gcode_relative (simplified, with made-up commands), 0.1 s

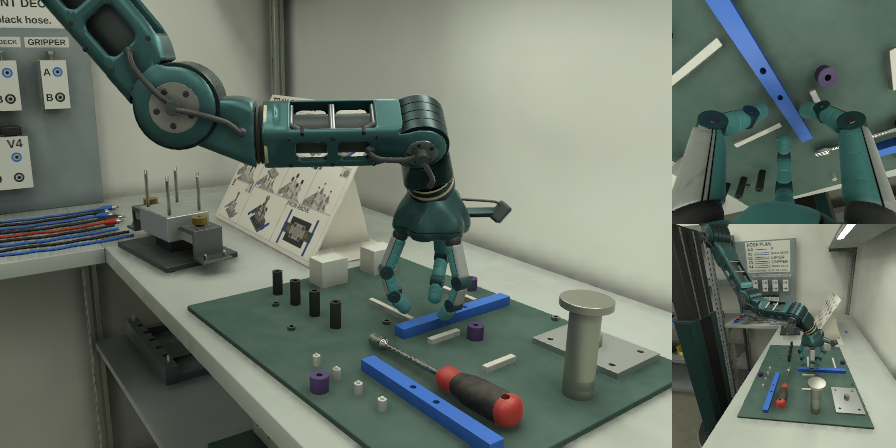R 539 -202 41, 0 1 -100, -85 -52 0, 44, tips 0 -30 152, 26 15 153, -26 15 153. Base. Camera -9 -811 361, 53 81 -26, 83 -55 0

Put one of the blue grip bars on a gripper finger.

G91 G1 X0.1 Y-0.1 Z-0.5 A0.0 B0.0 C0.0 S44.4
